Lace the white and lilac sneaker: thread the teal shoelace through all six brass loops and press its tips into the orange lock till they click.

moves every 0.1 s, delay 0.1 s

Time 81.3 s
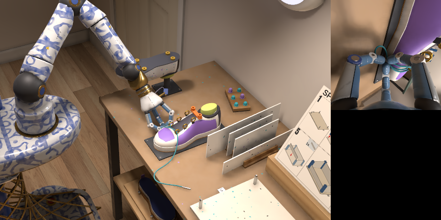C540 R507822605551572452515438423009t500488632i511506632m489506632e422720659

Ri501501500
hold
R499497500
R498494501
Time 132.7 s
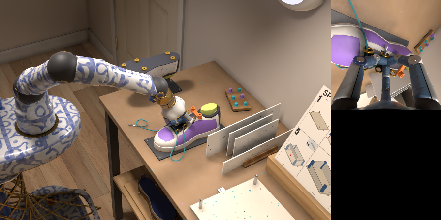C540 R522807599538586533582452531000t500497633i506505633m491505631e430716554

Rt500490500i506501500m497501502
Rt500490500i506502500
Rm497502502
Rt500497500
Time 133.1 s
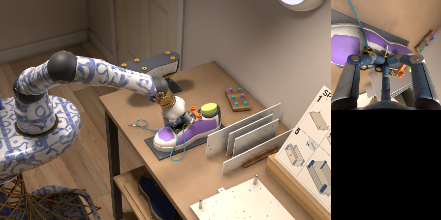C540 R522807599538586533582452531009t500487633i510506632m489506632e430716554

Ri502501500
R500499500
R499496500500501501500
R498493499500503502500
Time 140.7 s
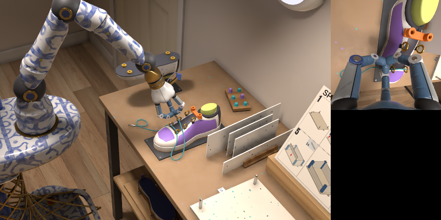C540 R514806607538593499519491402000t500493631i508502632m492504632e426697609

R489474514514484522500
R486472520513484521500
R482471529512485518500t500504497
R479470537511487516500
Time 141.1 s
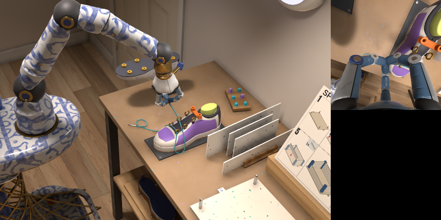C540 R508795614507598520539515409000t500493631i508503632m492503632e429698599

R476469545510489514500
R475468549510490513500
R475470548509491511500
R477472543508493509500
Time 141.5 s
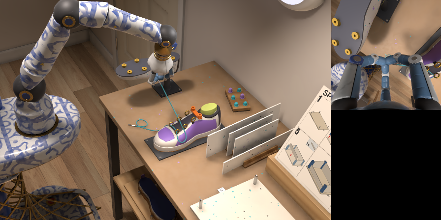C540 R497782633485594532548535419000t500493631i508503632m492503632e429698601

R480476537506495506500i492499495m508497494
R484481529504497504500
R488486521
R492491513i493500496m507498495
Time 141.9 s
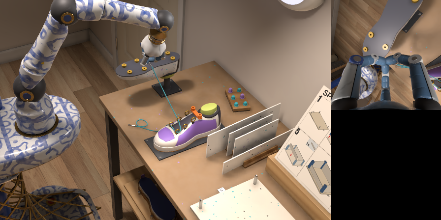C540 R488773647477590536550543425000t500493631i508503631m492503632e427696604

R496495507t500502498i495501498m505499496
hold
R500500500
Rm506498496
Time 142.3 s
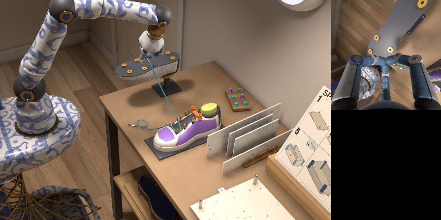C540 R487771649476590537549544425000t500494630i507504632m492504632e425696605

hold
hold
Rt500501499
hold
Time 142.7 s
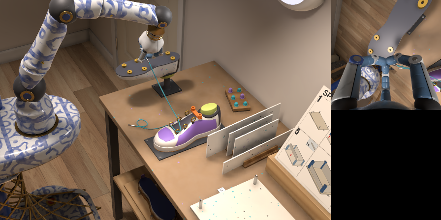C540 R487771649476590537549544425000t500493630i507504632m492504632e425696605

hold
hold
hold
hold
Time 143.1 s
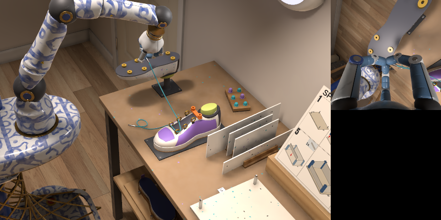C540 R487771649476590537549544425000t500493630i507504632m492504632e425696604

hold
hold
hold
hold
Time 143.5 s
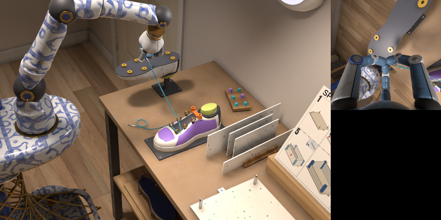C540 R487771649476590537549544425000t500493630i507504632m492504632e425696604

hold
hold
hold
Ri495499498
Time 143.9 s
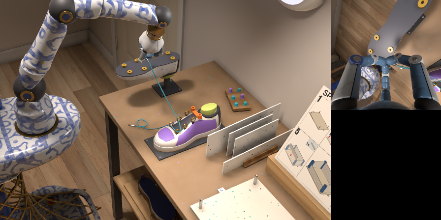C540 R487771649476590537549544425000t500493630i507504632m492504632e425696604

hold
hold
R504507493496509503500
R507516484491520505500
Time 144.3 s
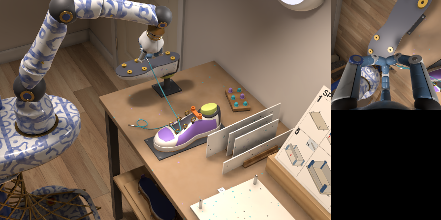C540 R487771649476590537548544424000t500493630i507504632m492504632e425696604

R510523477487529507500
R512526473485535507500t500502499i495498497m507498495
R514530471484539507500t500503499i494498497m508497495
R514532469484541505500t500504498i493498496m509497494
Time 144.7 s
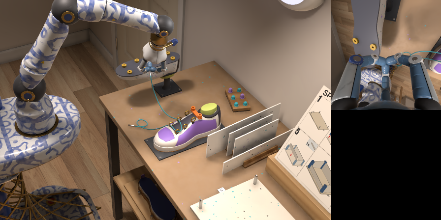C540 R492781639481594528506530405000t500493630i508504632m492504632e427697605

R514533470485542504500
R514534471485541502500
R513539477486535499500
R512543484486527496500
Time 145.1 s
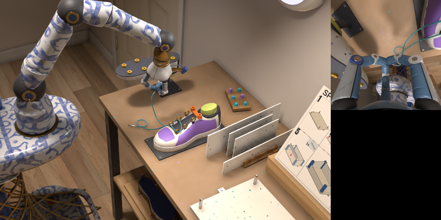C540 R498796627489598516450508414000t500494630i507504632m492504632e431699608

R511546494488518495500e515512513
R510546505491510495500
R510542514494504495500
R509536519496501497500
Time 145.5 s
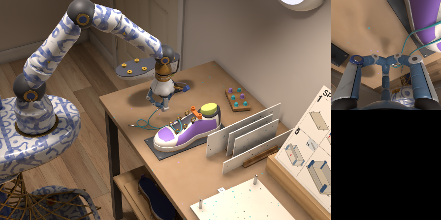C540 R503815625497600503431500428000t500494631i507504632m492504632e437704613

R509528520498499498500
R508521519t500503497
R506514516t500503498i493497496
R505508513t500502498i495498497m507498495
